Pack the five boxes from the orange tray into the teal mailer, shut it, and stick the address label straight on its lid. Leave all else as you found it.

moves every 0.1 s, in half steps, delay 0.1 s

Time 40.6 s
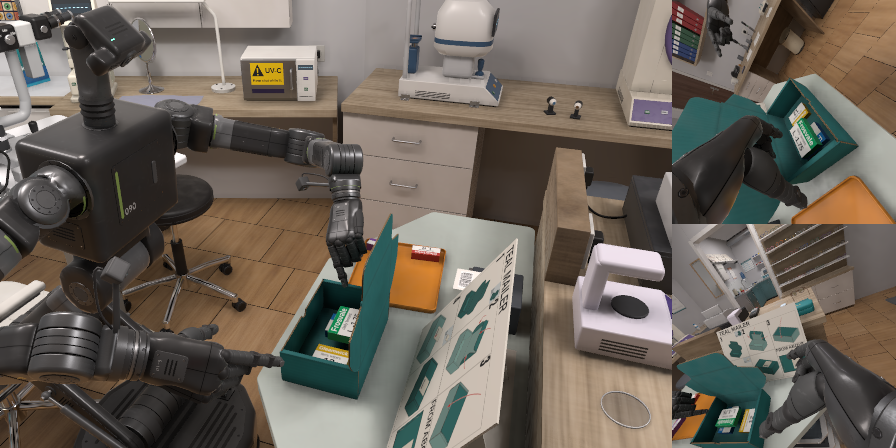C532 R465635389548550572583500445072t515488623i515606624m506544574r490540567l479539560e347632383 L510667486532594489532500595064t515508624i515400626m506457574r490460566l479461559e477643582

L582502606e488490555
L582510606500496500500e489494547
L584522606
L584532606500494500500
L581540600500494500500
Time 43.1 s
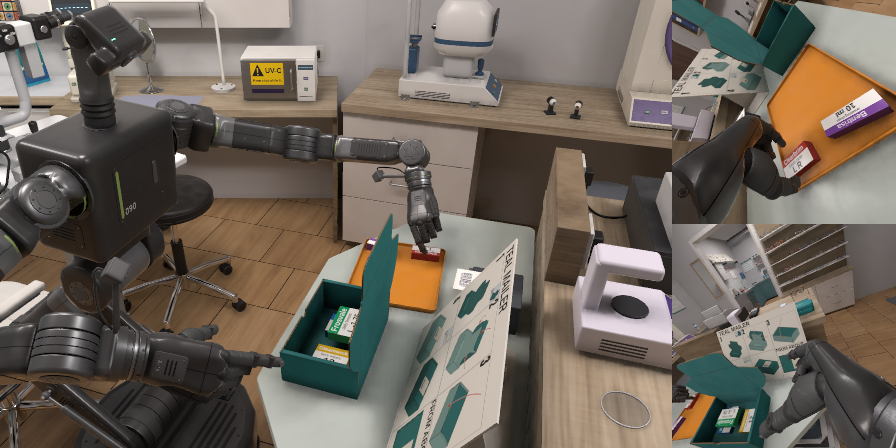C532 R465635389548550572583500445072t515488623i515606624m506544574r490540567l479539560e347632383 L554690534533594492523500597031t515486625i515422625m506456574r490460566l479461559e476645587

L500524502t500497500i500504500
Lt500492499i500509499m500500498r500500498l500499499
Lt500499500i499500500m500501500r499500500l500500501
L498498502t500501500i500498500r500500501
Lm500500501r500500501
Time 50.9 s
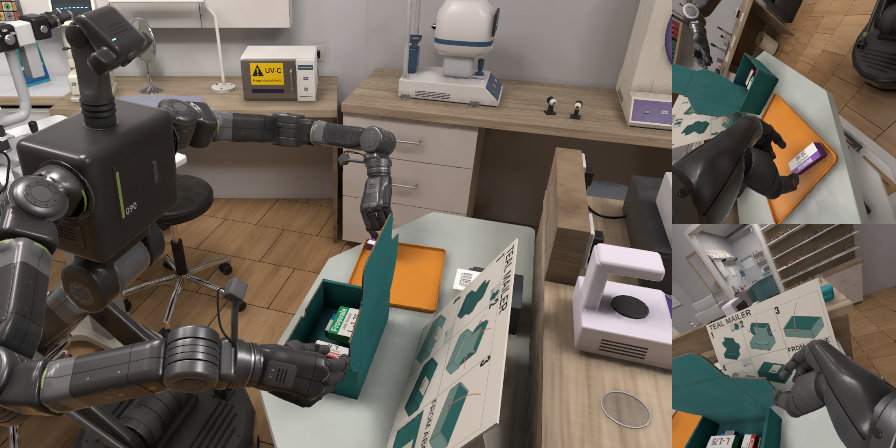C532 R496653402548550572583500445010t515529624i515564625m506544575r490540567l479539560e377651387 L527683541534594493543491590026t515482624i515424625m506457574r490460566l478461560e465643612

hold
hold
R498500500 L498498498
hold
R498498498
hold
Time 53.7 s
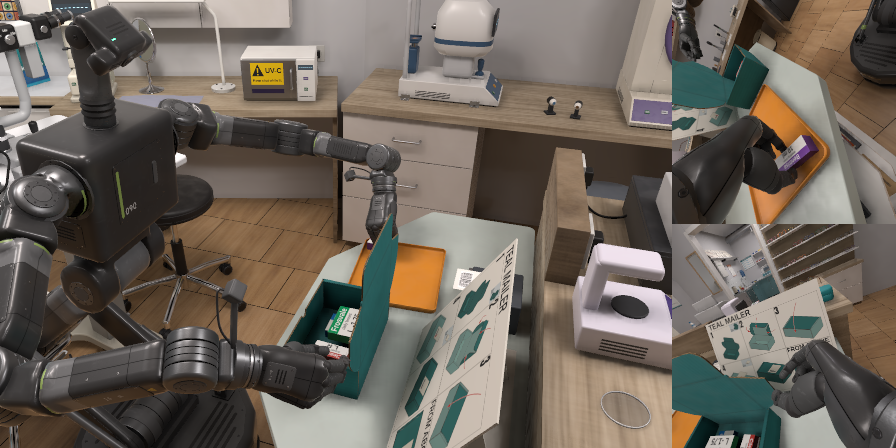C532 R496653402548550572583500445010t515529624i515564625m506544575r490540567l479539560e377651387 L530694540533594493543491590012t515474625i515437625m506457573r490460565l479461559e466648608

L500486500m500500497r500500497l501499497
L497470495t501484496i502515496m500500497r500500497l501500497
L488454470500498498500t501485496m500500497r500500497l501500497
L478444439m500500497r500500497l500500498e515482485
L468444409500496500500m500500497r500500497l500500498e522484469
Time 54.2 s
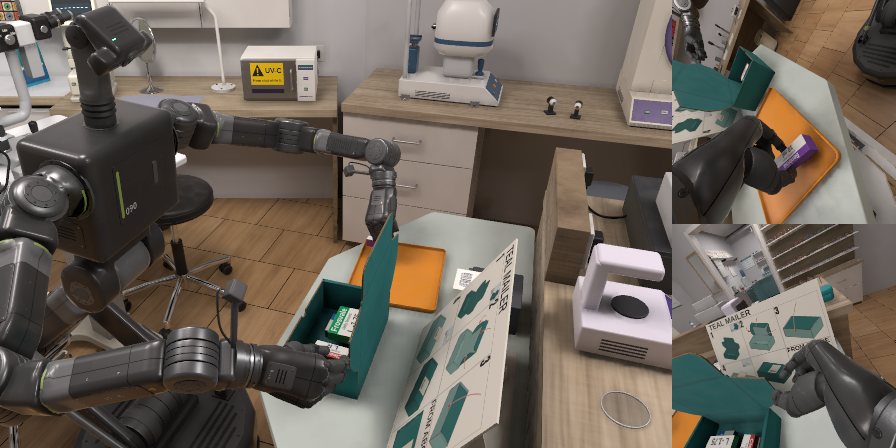C532 R496653402548550572583500445010t515529624i515564625m506544575r490540567l479539560e377651387 L529687534534594493543491590011t515472624i515437626m507456569r490460561l479461554e467646607

L462450391e528488454
L459456384500494500500m500500497r500499498l500499498e530492443
L459456384e530492437
L458458382498494500500e531490431
L458462382m500499498r500499499l500499499
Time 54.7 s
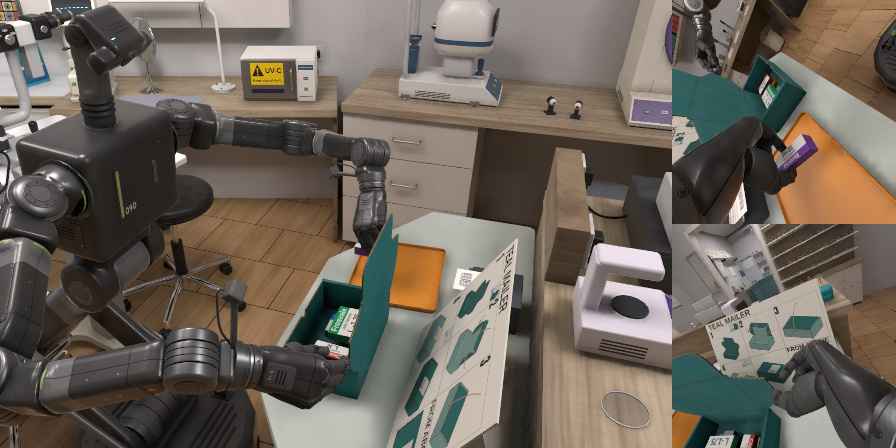C532 R496653402548550572583500445010t515529624i515564625m506544575r490540567l479539560e377651387 L519676506534594495539491592011t515472624i515437626m507456565r490459558l479460552e474643593

L458470382500494500500
L458478380
L458488380500494498500r499499499l500499499
L458496380
L458502378498494500500
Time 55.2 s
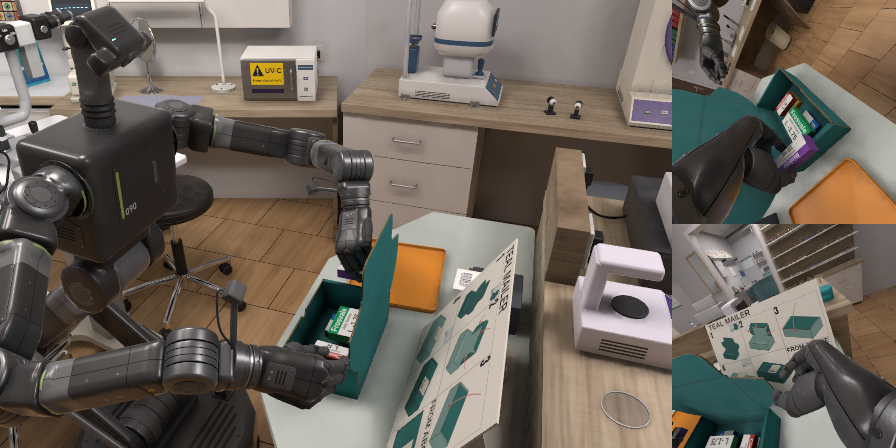C532 R496653402548550572583500445010t515529624i515564625m506544575r490540567l479539560e377651387 L510672479534594497535490593011t515472624i515437626m507455563r490458557l478458551e479641575

L458504380e498492396
L458506382498494498500e492488396
L459506388
L466504409498496498500
L477502437
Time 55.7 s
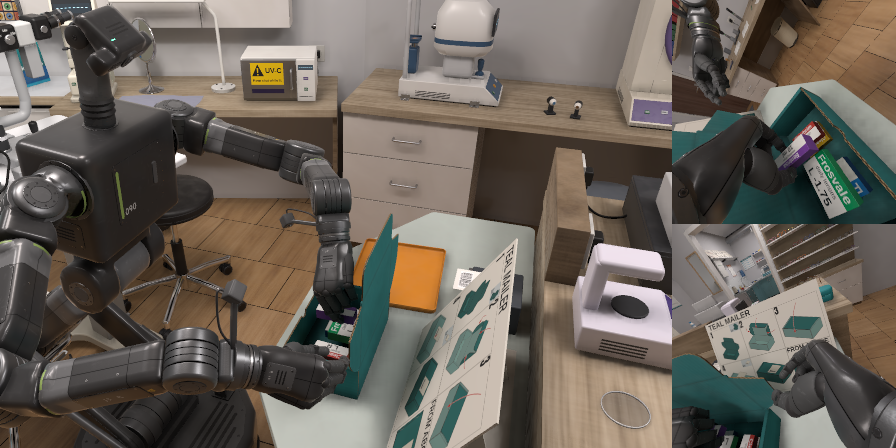C532 R496653402548550572583500445010t515529624i515564625m506544575r490540567l479539560e377651387 L499674448534594498531491595011t515472624i515437626m507455563r490458556l478458551e476639545

L490500469
hold
hold
L497498505500500500500
hold
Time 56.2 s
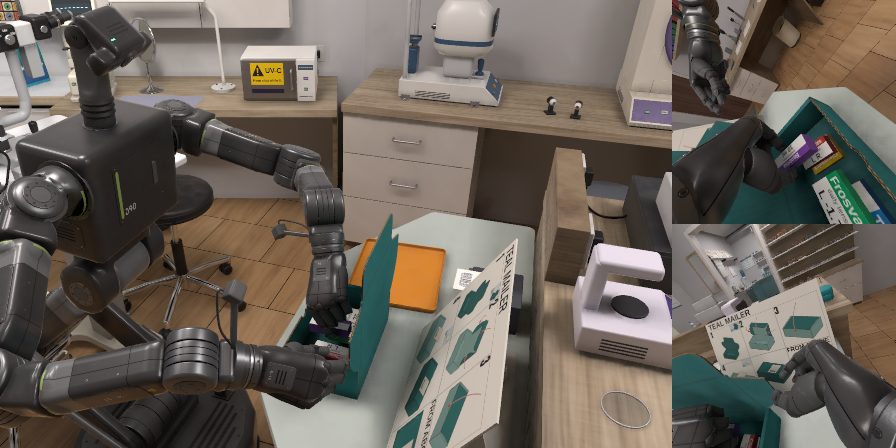C532 R496653402548550572583500445010t515529624i515564625m506544575r490540567l479539560e377651387 L498674444534594498530491595011t515472624i515437626m507455563r490458556l478458551e475639541

hold
L500510502500498500500
L500526502
L500544502500498500500
L498550502
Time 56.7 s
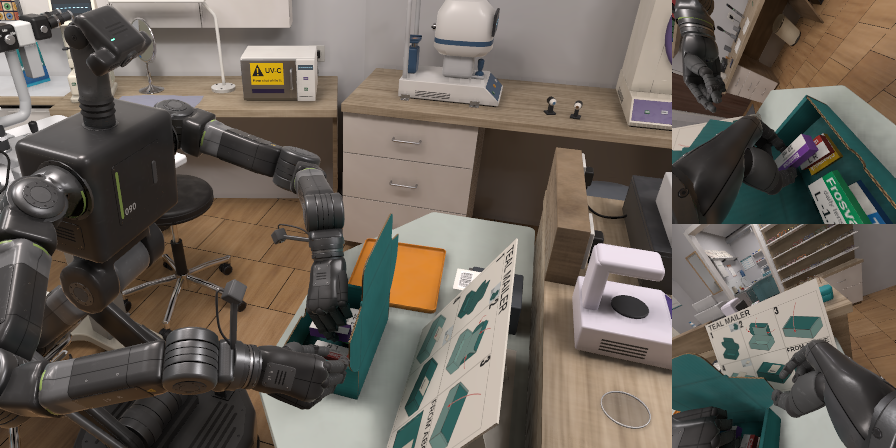C532 R496653402548550572583500445010t515529624i515564625m506544575r490540567l479539560e377651387 L497678444534594499529491595011t515472624i515437626m507455563r490458556l478458551e475640541

L498540502
L498522502
L500506502
hold
hold
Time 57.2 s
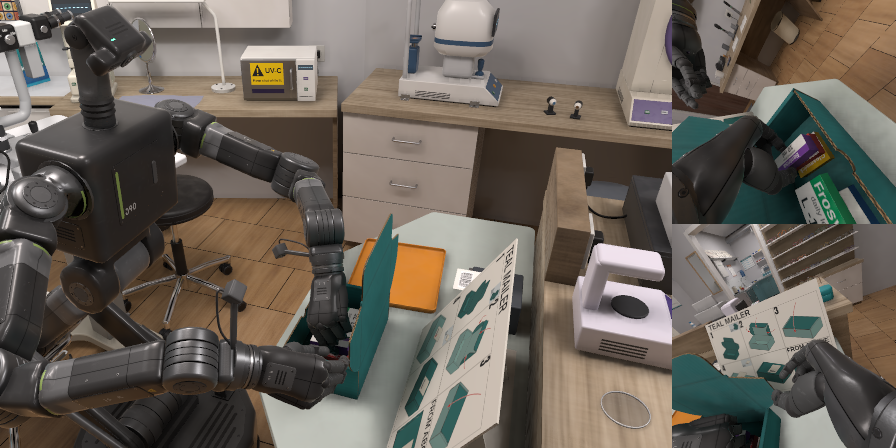C532 R496653402548550572583500445010t515529624i515564625m506544575r490540567l479539560e377651387 L498685443534594499529491595011t515472624i515437626m507455563r490458556l478458551e474645542

L498498502
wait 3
L499496504
hold
hold
L499498504
hold
hold
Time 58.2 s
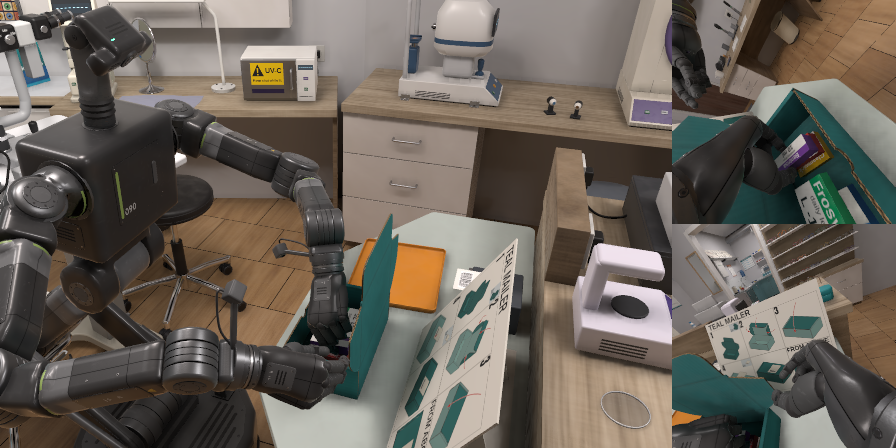C532 R496653402548550572583500445010t515529624i515564625m506544575r490540567l479539560e377651387 L498685444534594499529491595011t515472624i515437626m507455563r490458556l478458551e474645542

Lt500493499i501508498
Lt500499500i500501500
Lt500501500i500499500
L498496502t500501500i500498500
Lt500502500i500498500
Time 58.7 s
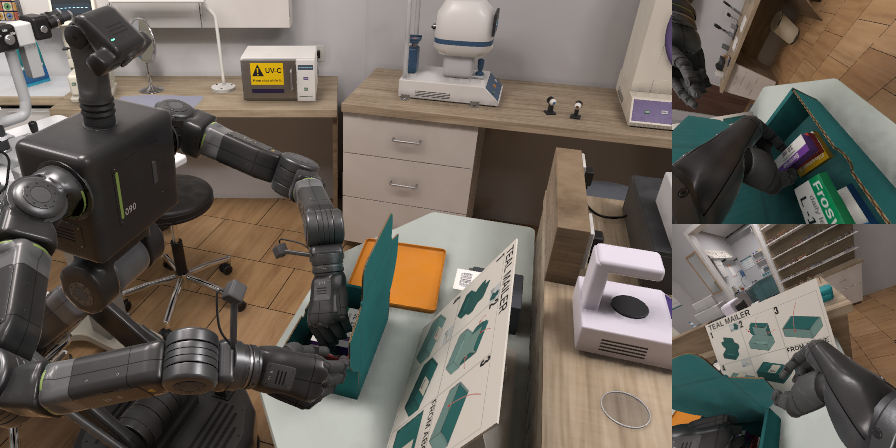C532 R496653402548550572583500445010t515529624i515564625m506544575r490540567l479539560e377651387 L498685444534594499529491595014t515475624i515435626m507455563r490458556l478458551e474645542

Lt500502500i499498500
Lt500506500i500493499m500500502r500500503l500501503
Lt500504500i500494499m500501507r500501504
Lt500502500m500500505r501503504l501502506
Lt500499500i500499500m499500506r500501505l500501503
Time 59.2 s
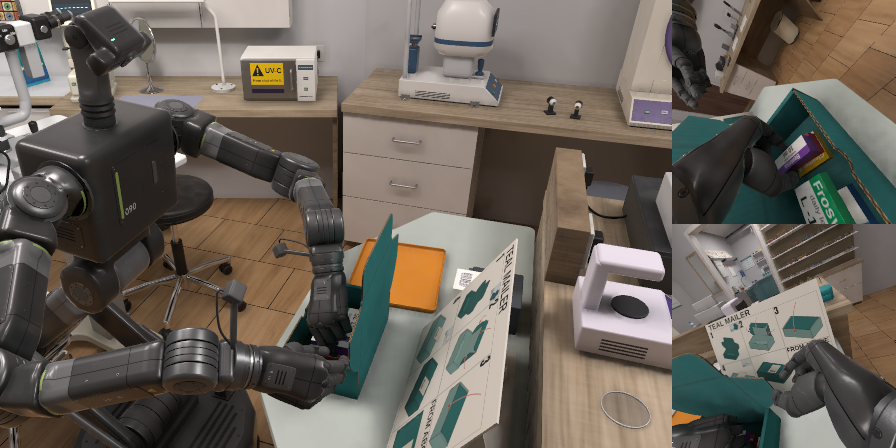C532 R496653402548550572583500445010t515529624i515564625m506544575r490540567l479539560e377651387 L498685444534594499529491595022t515479624i515428625m507456568r490459560l478459553e474645542

Lm499500505r500500504l501502503
Lm500500502r500499503l501501503
L498486502498498500500m500500502r500500502
L499468506498496502500i500501500m500500502r500500502
L500450520492488510500l500500501
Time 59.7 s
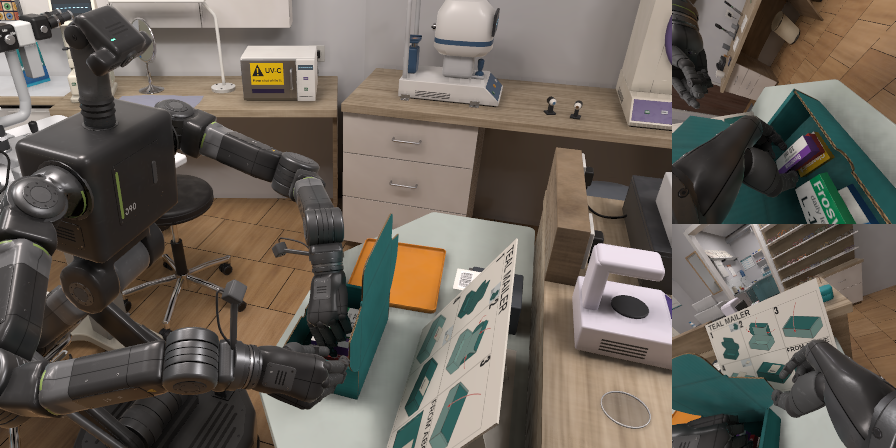C532 R496653402548550572583500445010t515529624i515564625m506544575r490540567l479539560e377651387 L498683444534594498528491596021t515478624i515427626m506456573r490460565l479461559e474644542

L502440542484474522500
L504442560476464531500e517504576
L505446568472458534500e513512587
L506452570472458536500
R498498502 L503454569472458536500
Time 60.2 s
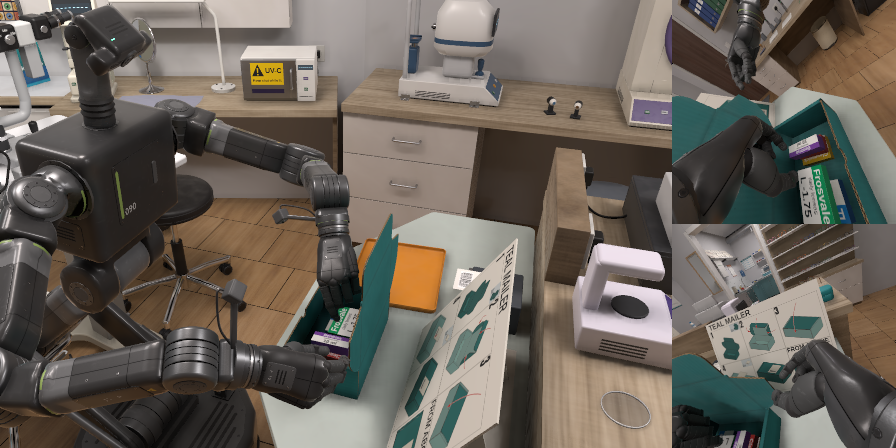C532 R496653402548550572583500445010t515529624i515564625m506544575r490540567l479539560e377651387 L498670457513598487499514599021t515478624i515428626m506457574r490460566l479461559e477646560

L503454569472456536500
L503456569474456536500
L506458570474456536500
L508460570472458536500
L514464571472458536500
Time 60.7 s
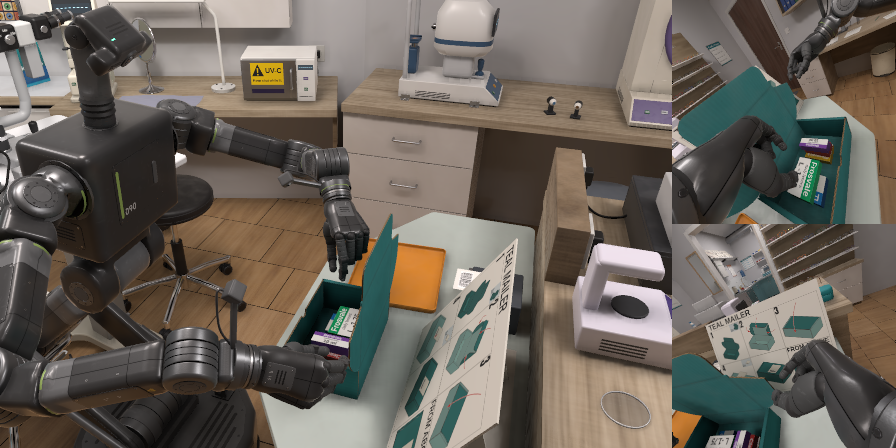C532 R496653402548550572583500445010t515529624i515564625m506544575r490540567l479539560e377651387 L499659473492593465457528586021t515478624i515428626m506457574r490460566l479461559e475652580

L522468571472458536500
L530474571472458536500
L541480571472458536500
L551486572472456536500
L563492571472456536500
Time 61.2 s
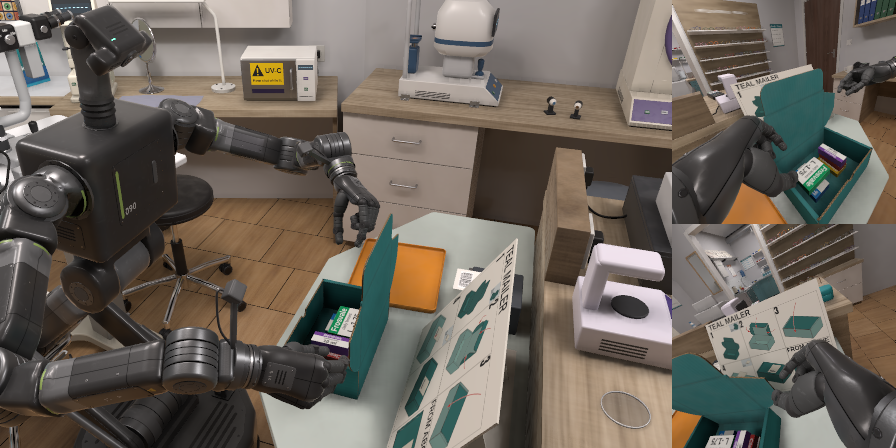C532 R496653402548550572583500445010t515529624i515564625m506544575r490540567l479539560e377651387 L507653489483578439421526556021t515478624i515428626m506457574r490460566l479461559e468657597

L569498572472458536500
L575500571472458534500
L575502561472458534500e482508524
L572504543474458534500
L554502514479464529500
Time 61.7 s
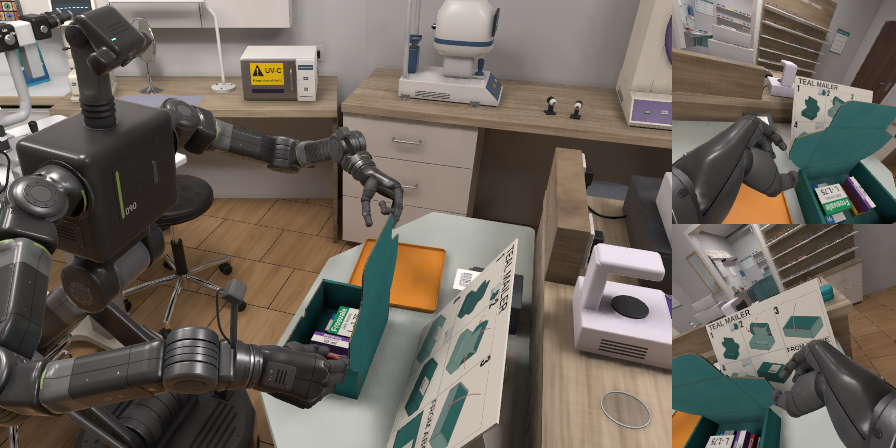C532 R496653402548550572583500445010t515529624i515564625m506544575r490540567l479539560e377651387 L526652503488556418402507519021t515478624i515428626m506457574r490460566l479461559e462660604

L526500478487478517500
L504498467493490507500
L495498476
hold
hold
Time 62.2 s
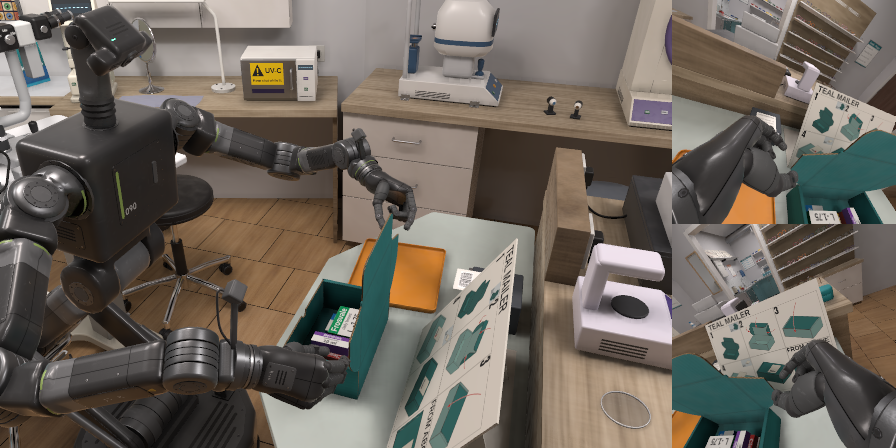C532 R496653402548550572583500445010t515529624i515564625m506544575r490540567l479539560e377651387 L529652498492550414400500509021t515478624i515428626m506457574r490460566l479461559e464662599

hold
hold
hold
R501500506 L499500496t500495500i500506500
R504504511 L498504492
R510508518500498500500 L498508482t500495500i500506500
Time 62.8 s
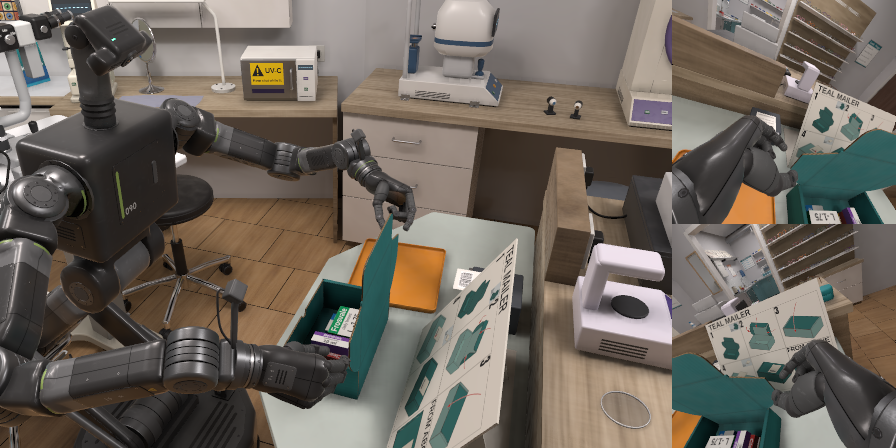C532 R496653403548550572583500445010t515529624i515564625m506544575r490540567l479539560e377652388 L529653498492550414400500509015t515475624i515432626m506456574r490460566l479461559e464662598

R512512522 L497512476t500499500
R515514526 L498516470t501494498i501507498m500500499r500500499l500499499
R518516529 L498516470502500500500t500499500i500502500m500500501r500500501l500499500
R518518531 L495518466t500495499i500506499m500500499r500500499
R516516531 L495518466t500491498i501509498m500500497r500500497l501500498
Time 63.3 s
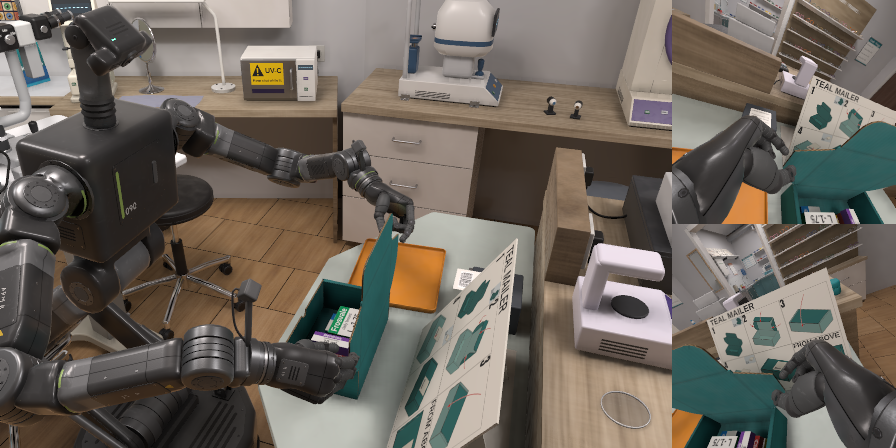C532 R501658409547550573584500446010t515529624i515564625m506544575r490540567l479539560e381654390 L529657490492551414400500509008t515470624i515438625m506457574r490460566l478460559e465665592

R513512524 L495516473t500501500i500498500m500500501r500500501l501501500
R508508519 L496510480t500504501i499494501m500500502r500500501
R504504511 Lr500500502
Ll500500501
hold
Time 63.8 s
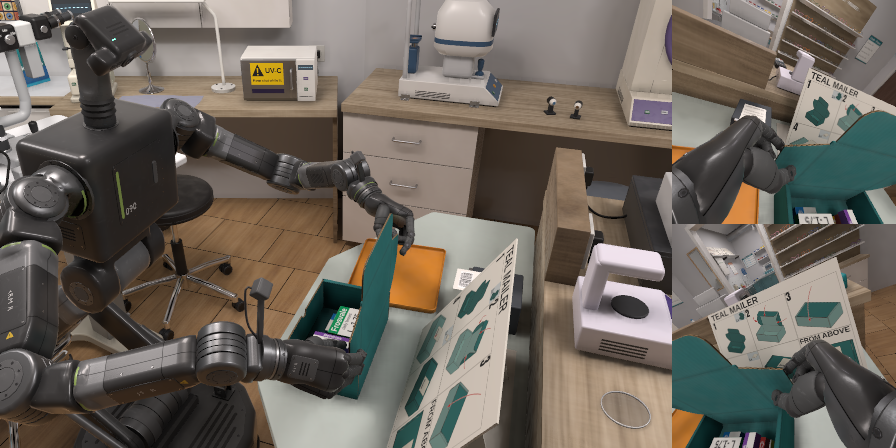C532 R503660413547550573584500446010t515529624i515564625m506544575r490540567l479539560e383656391 L529660486492551414400500509009t515470624i515437625m506456575r490460566l479461559e465667589

hold
Rt500505500i501495500 Lt500495500i500504500
hold
Ri500495500 Li501504500
Rt500504500i500495500 Lt500496500i501504500
Ri500495500 Li501504500
Rt500504500i501495500 Lt500497500i500504500
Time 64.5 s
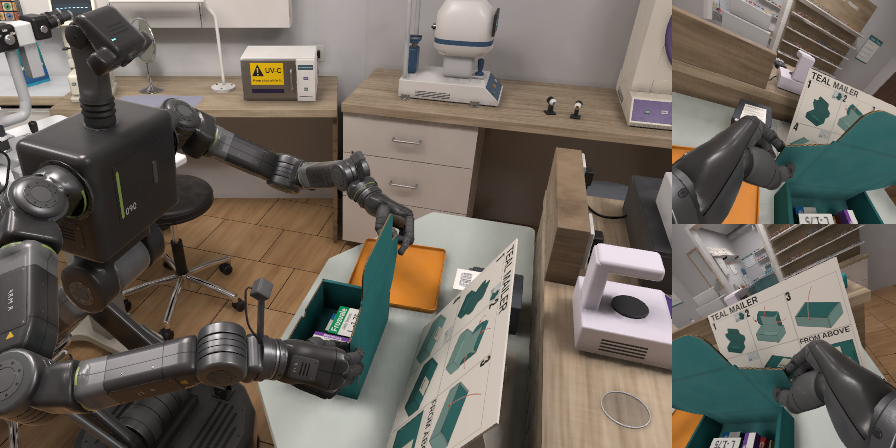C532 R503660413547550573584500445000t515535624i516557626m506544574r490540567l479539560e383656391 L529660486492551414400500509000t515465624i516442625m506456575r490460566l479461560e465667589

Rt500504500i501494499 Lt500496500i500504500
Rt500504500i501496500 Li500504500
Rt500500499i500498500 Lt500496500i501505500
Rt500506497i501492497m500500499r500500499l500501499 Lt500497499i501504499m500500499r500500499
Rt501512495i502486494m500500497r500500497l501500497 Lt501491496i502510495m500500497r500500497l500499498
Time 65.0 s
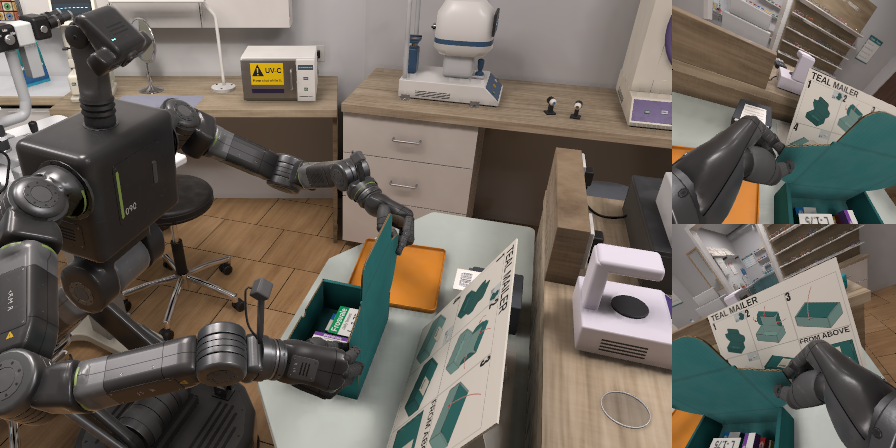C532 R503660412547550573584500445000t515538624i516554626m506544574r490540566l478539560e383656391 L529660486492551414400500509000t515461625i517446626m506456575r490460566l479461560e465667589

Rt502517494i503483492l501501497 L498498500t502484493i503515492l501500497
R496498503498504502500i503485493m500500497r500500497 L496498501500496500500m500500497r500500497l501500497
R493498504498512502500m500500497r500500497l501500497e488490492 L493496504500488498500i501515494m500500497r500500497l501500497
R489496506500524500500i499484493m500500497r500500497l500500498 L488496502500478498500m500500497r500500497
R486496511500536498500t500514495m500500497r500500497l500500498 L482498502500464500500m500500497r500500497l500500498
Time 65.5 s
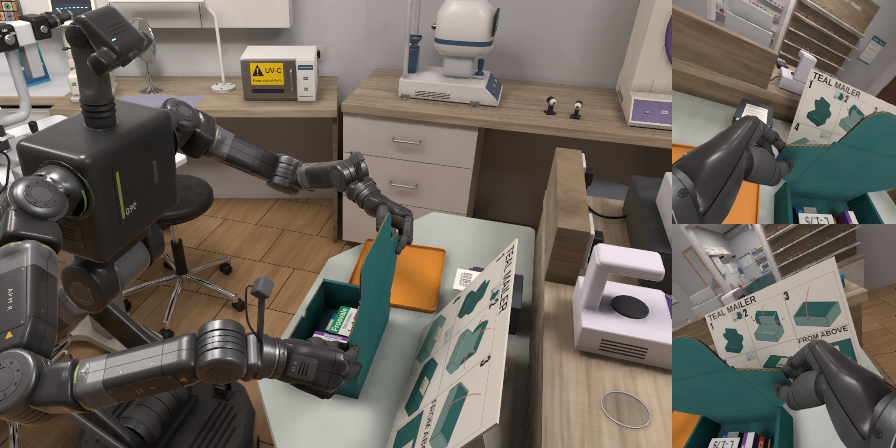C532 R503660413550551570581501441000t517540623i522552625m506544570r490540562l479539555e381655390 L528660486497551414400500504000t515460623i516447625m506456570r490460562l479461556e463669588

R482498514500542500500m500500497r500500497l500500498 L478498502500456500500m500500497r500500497l500500498
R481496516500546498500 L476498501498452500500
R483496518500548498500t501514495i497483492m500500497r500501498l500501498 L477498498498452500500i503516493m500500497r500499498l500499498e481536445
R483496520500550498500 L477500496500450500500e484532438
R484496523500550500500 L475498495500450498500
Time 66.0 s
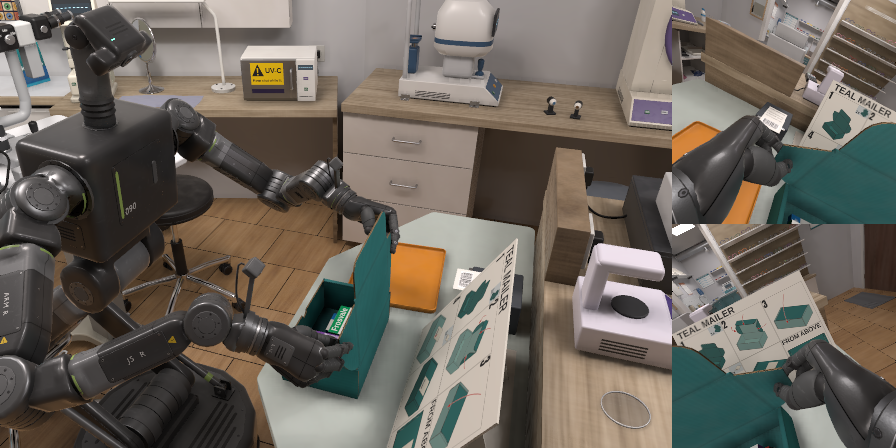C532 R499660414573551546554500416000t515540624i520552626m506544565r490540558l479540552e379663394 L525660486529550419406500467000t514459623i516447625m506456565r491460558l479460553e458678577

R483496526500550500500t505514495i501483493m500501498r500501499l500501499 L470498492500450498500t505486495m500499498r499499499l500499499
R482496534500548500500 L465498487500452500500
R482498542500546500500 L459498478500456500500
R486500552500536500500i503484493r499501499 L457498470500466500500t504487495i503516493r500499499l500499499e489502423
R491500559500520498500 L458498461500480498500e492498438
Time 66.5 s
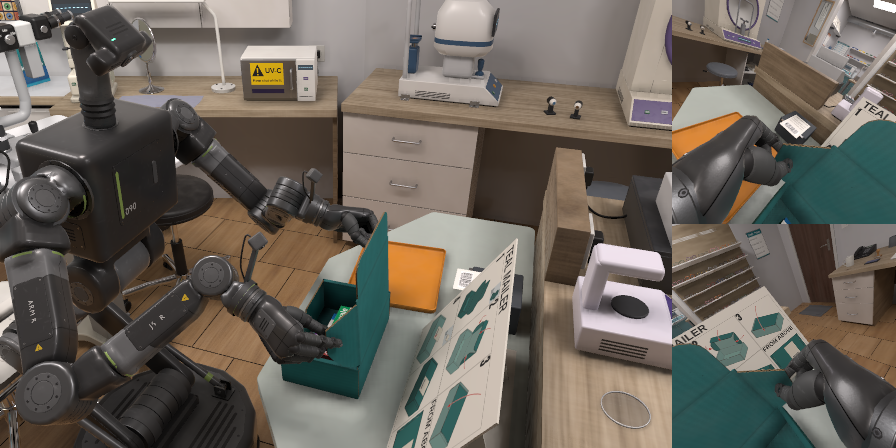C532 R495660420585550514516500401000t515541623i516553626m506545563r490541557l478541551e390674406 L518660484558550436426500433000t515459623i516446625m506455563r490459557l478459552e454683558

R491504559499508496500 L460504463497492496500e488502460
R486514552500502492500 L457514468495498493500e478514482
R478526541503500483500 L458526482489500488500
R470536532503498475500 L456536494482502481500
R466546525504496467500e425538505 L460546506477504476500
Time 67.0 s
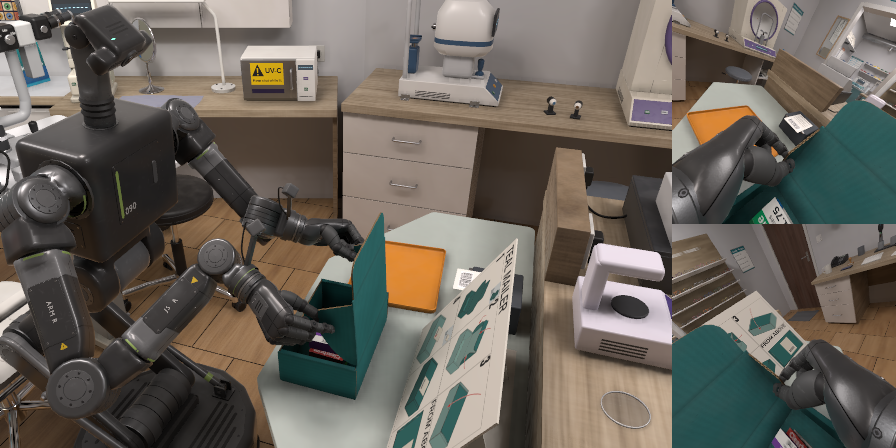C532 R492662429591542508509499400000t517539624i516554626m506545563r490542556l478541551e388680412 L509662479567542438432501427000t517460624i517446625m506455563r490458556l478458551e448687556

R469552518505496464500t501515494i503481492r500501499e417534504 L465552509474504472500
R474550511506496468500e428526506 L473550509477504476500
R483540507504496479500 L481540508485506485500
R491526508502496487500 L489528504491506494500
R497512507501496496500i498480491 L494516501496504499500
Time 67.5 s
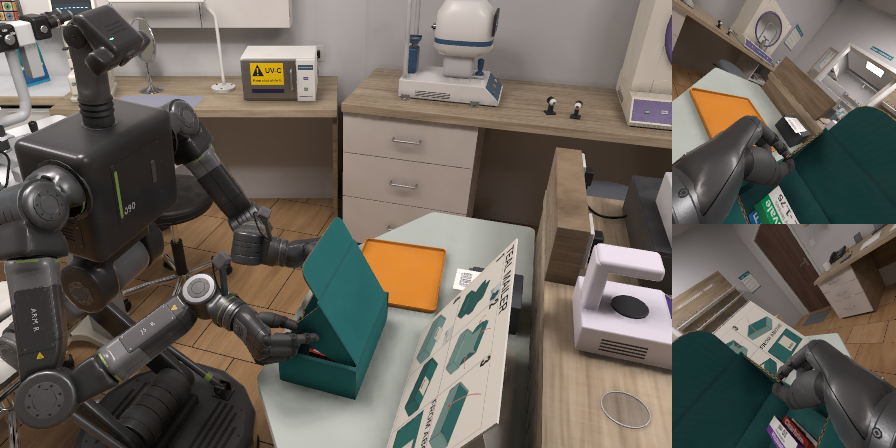C532 R485671431598517509509499400000t518539624i522554626m506545563r490543556l478542551e373686413 L503671482572516432431501427000t517460624i517446625m506455563r490458556l478458551e440693567

R502506508
hold
Rt504514494i503482492 L497506496
hold
Rt502514495i500481492 Lt501491497i502511496r500499500
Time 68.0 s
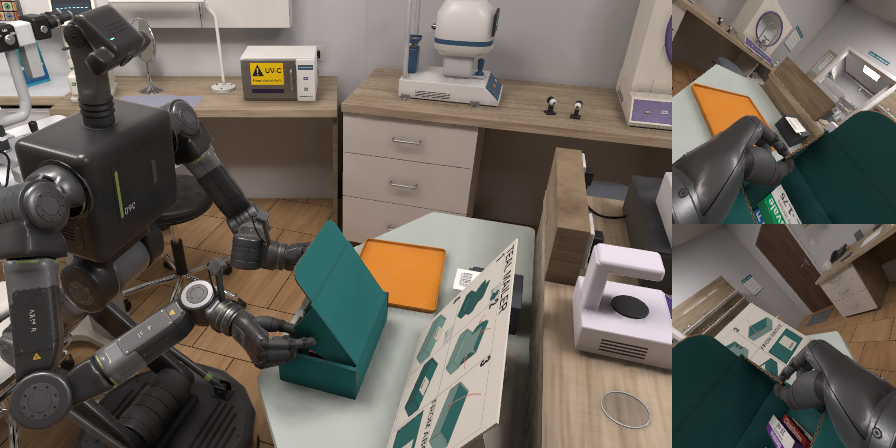C532 R485672431598515509509500400000t520539624i524553626m506545563r490543556l478541551e372686413 L503671482572514432431501427000t516460624i517446625m506455563r490458556l478458551e439694567

Ri493480491 L499504496t500498499i500503499r500499500
L500502498t500501500i499500500r500501500
Rt503515495i501481492 L500500502t500501500i499499500r500501500
L503498504t500502500i500499500
L503496504t500502500i500498500
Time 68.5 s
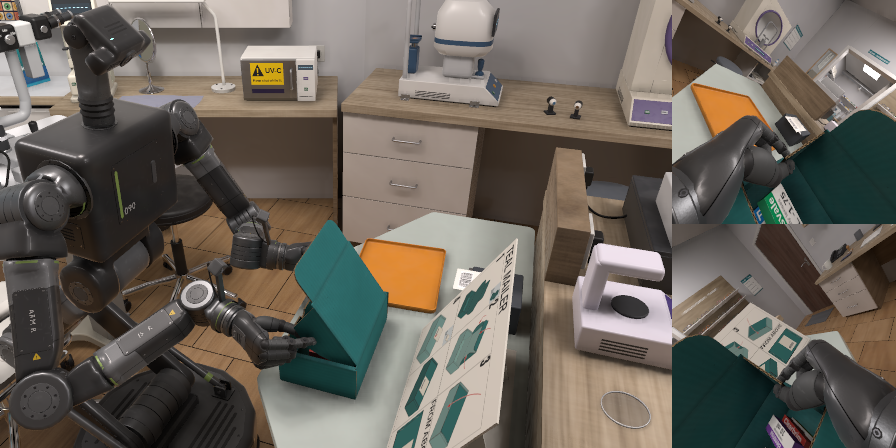C532 R485671431599515509509500400000t516539624i518553626m506545563r490543556l478542551e372686413 L503671482572515432431500428000t516462624i516444626m506455563r490458556l478458551e439693568

L497496505t499507500i499493499m500500502r500501502l500501501
Ri498480491 L481496508t499513501i499486499m500499504r500503503l501503503
L466494513504502499500t499512500i499484498m500501507r500501506l500501504e493504514
L450484516512506498500t500508500i500491499m500501504l500501503e496502523
Rt502516494i501482492 L446470517523512493500t500504500i500498500m500501506r500500503l500499504
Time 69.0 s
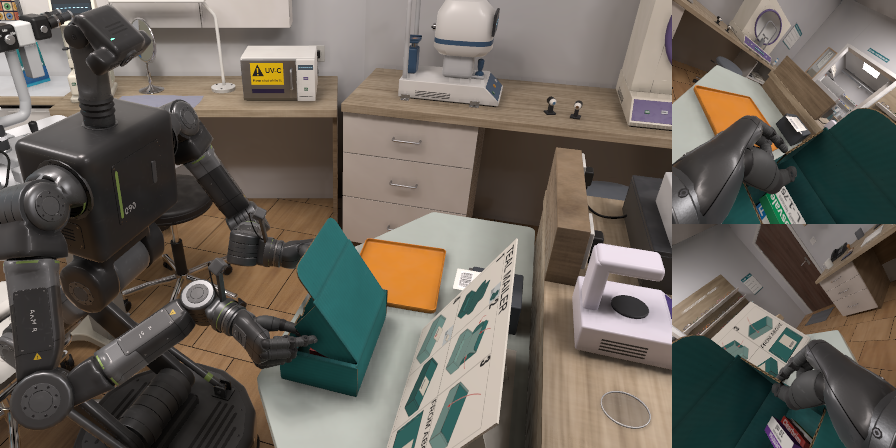C532 R485671432598515510510500400000t518538624i518553626m506545563r490543556l478542551e372686413 L500671483571516431430501428016t515474624i515430625m506455568r490461560l478460554e438694569

L455452509537520491500i500502501r500500502l501501504
L467440500547526489500m500500504r500500502l501501504
L475432495553530488500r500500502e562460514
L476432491553530488500r500500502e570450504
L478430484552530486500e573444490
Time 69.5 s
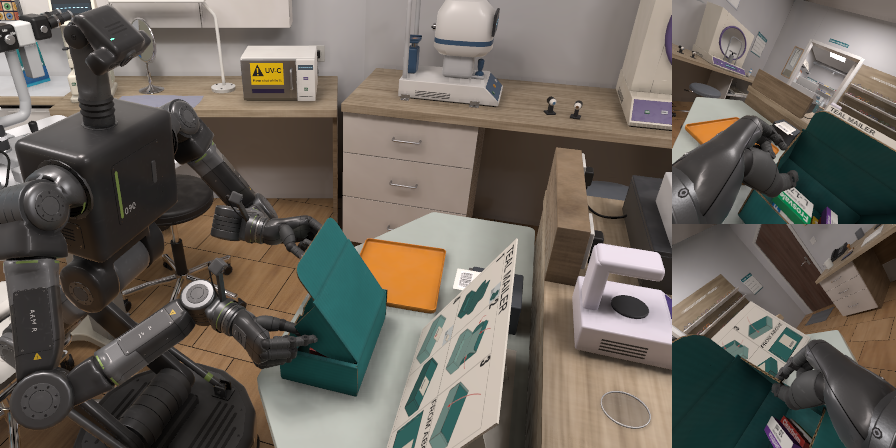C532 R485672432598515510510500400000t519538624i521553626m506545563r490543556l478541551e372686413 L489660485560533428420527446020t515478624i515428625m506456574r490460564l479461559e445690574

L481430475552530486500e571440476
L484432469555530487500e570432464
L485432464553528488500e568424454
L486430460553530488500
L493434454553530488500
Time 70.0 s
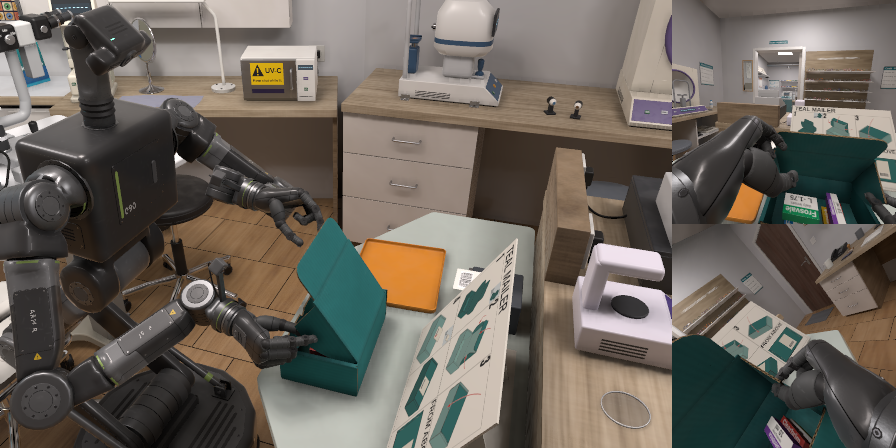C532 R485672432598515510510500400000t519539624i521553626m506545563r490543556l478541551e372686413 L483643478548561437417554490020t515478624i515428625m506456574r490460566l479461560e466670565

L508442449551528490500
L519460449544524493500
L523492461529516494500
L522520477513508495500
L516530491503504495500
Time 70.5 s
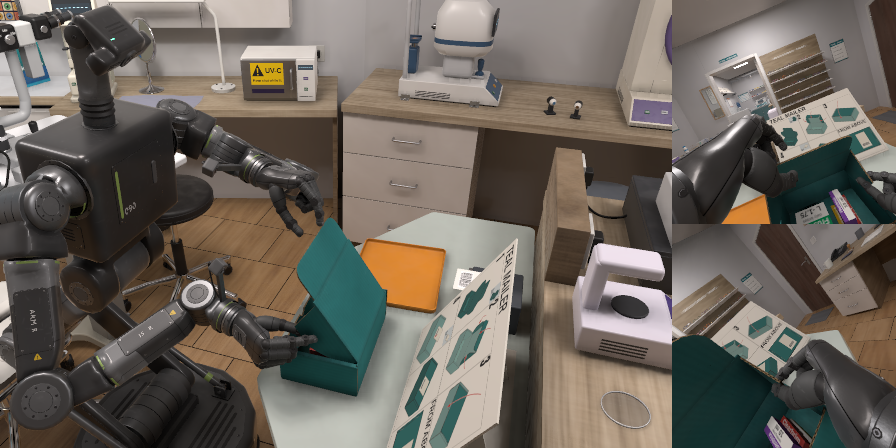C532 R485672432598515510510500400000t519538624i521553626m506545563r490543556l478542551e372686413 L486635467542578453422558526020t515478624i515428625m506456574r490460566l479461560e473656557

L510522498e497508517
hold
L500502502
L498500502
hold
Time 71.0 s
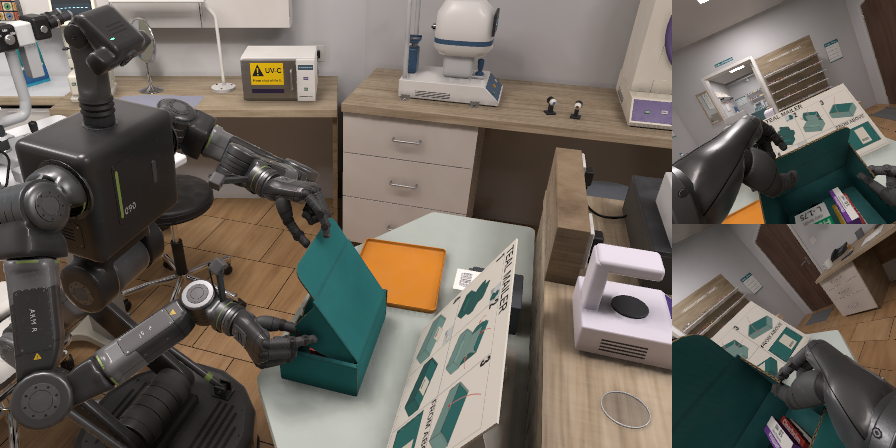C532 R485672432598515510510500400000t519538624i521553626m506545563r490543556l478541551e372686413 L488639466543577453424559527020t515478624i515428625m506456574r490460566l479461560e473657559

hold
L495500507500498498500
L490504512497498495500
L486512513496498491500
L484516511496498489500
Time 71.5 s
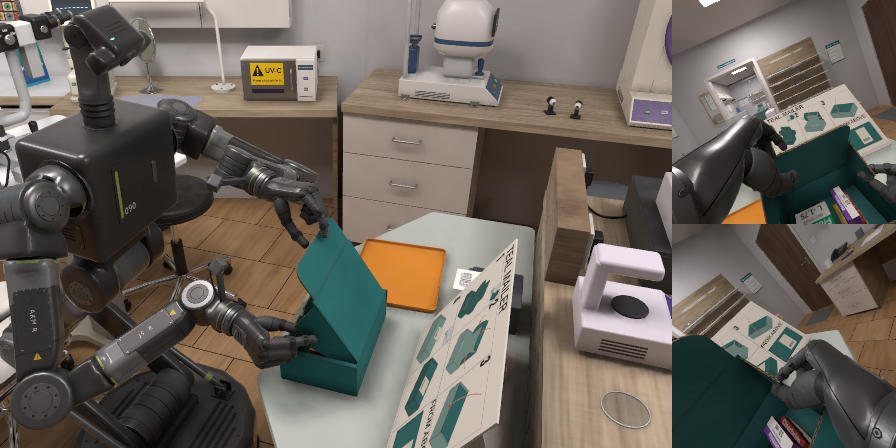C532 R485672432598515510510500400000t519538624i521553626m506545563r490543556l478541551e372686413 L487640467545576452425561526020t515478624i515428625m506456574r490460566l479461560e472658560

L484518509498498488500
L482522510498498488500
L483524507498500488500i500502500
L483526507495500487500
L485526507497498486500i500505500
